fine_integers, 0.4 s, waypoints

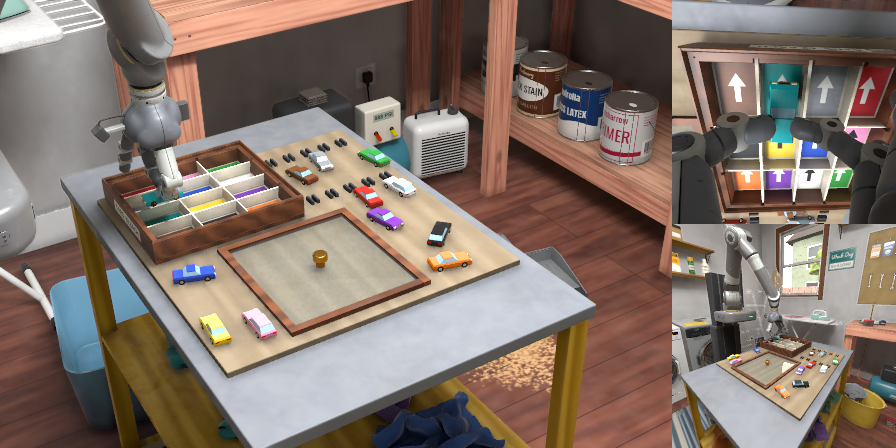R 423 117 99, 1 5 -100, 2 100 5, 12, tips 0 -20 158, 30 107 170, 0 16 160, -30 105 171. Base. Camera -33 -1313 914, 42 74 -52, 86 -51 -4
42328,11660,9932,301,31315,797,1220,0,-1981,15802,3034,10651,17048,0,1569,16036,-3034,10534,17100,0,0,0

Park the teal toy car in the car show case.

41979,11871,7907,159,31385,905,0,0,-1745,15681,3034,10696,17010,0,1203,15818,-3034,10571,17066,15,0,-5
